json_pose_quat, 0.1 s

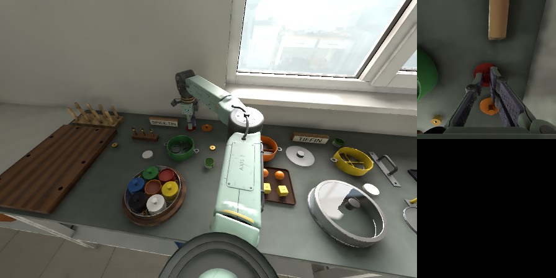R 856 198 29, 0 0 -100, 100 1 0, 14. Base. Camera 237 12 553, 70 10 -70, 14 -99 0
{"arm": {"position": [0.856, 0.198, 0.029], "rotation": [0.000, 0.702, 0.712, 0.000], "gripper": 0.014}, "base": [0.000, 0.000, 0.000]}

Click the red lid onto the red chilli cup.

{"arm": {"position": [0.854, 0.198, 0.045], "gripper": 0.000}}
